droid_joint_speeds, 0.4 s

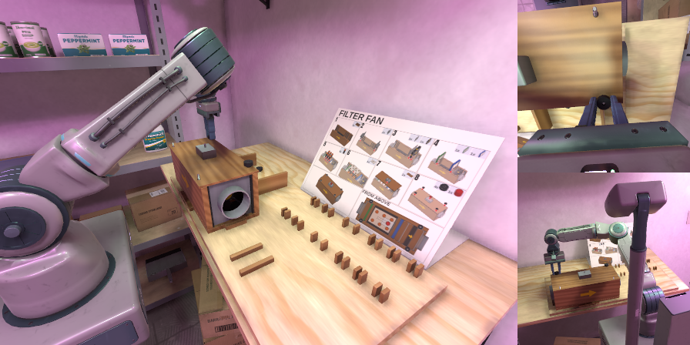R joints 1 58 78 83 -57 84 -102, 500 363 175, 0 0 -100, 4 100 0, 25. Torso joints 591. Base. Camera 210 -458 416, 46 78 -42, 85 -53 -4

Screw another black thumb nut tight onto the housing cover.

[-0.05, -0.14, -0.20, -0.01, 0.18, -0.12, 1.15, 1.00, -0.001, 0.000, 0.000, 0.000]
